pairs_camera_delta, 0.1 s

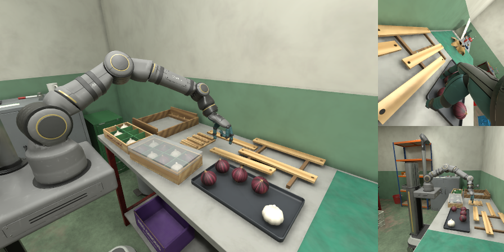R 140 56 740, 5 92 39, 75 23 -63, 40, tips 13 3 104, 13 75 105, 5 37 62. Base. Camera 1204, -4 -92 -38

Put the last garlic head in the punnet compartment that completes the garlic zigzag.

position x=+30 y=+21 z=-53 rotation rx=+0.1 ry=+3.7 rz=+1.6 grip=+1 thumb thumb_x=+0 thumb_y=+0 thumb_z=+0 index index_x=+0 index_y=+0 index_z=+0 middle middle_x=+0 middle_y=+0 middle_z=+0
